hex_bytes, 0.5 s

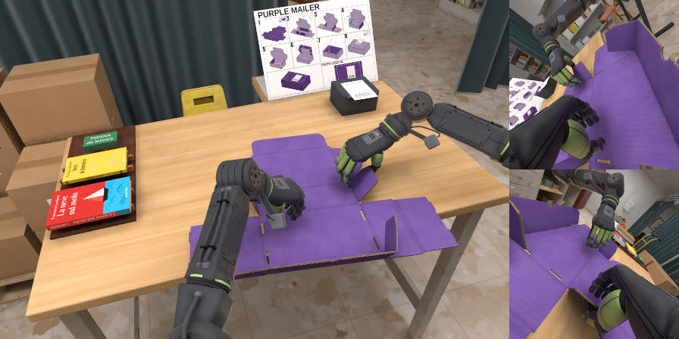R 212 630 686, -17 98 -4, -96 -18 -24, 30, tips 16 21 124, 21 66 125, 4 64 124, -13 66 122, -28 68 110. L 29 626 566, -7 99 16, -85 3 -52, 30, tips 15 -24 124, 21 -69 125, 4 -69 125, -13 -70 122, -27 -72 110. Base. Camera 1461, -4 64 76, 100 6 0

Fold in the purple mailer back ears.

8C079B7B690E60F8CCAC77FD82A8008008008008008107F78058248008088337FA5C99607CE98B733D89AB2800800800800800800800800800800800800800800800800800800
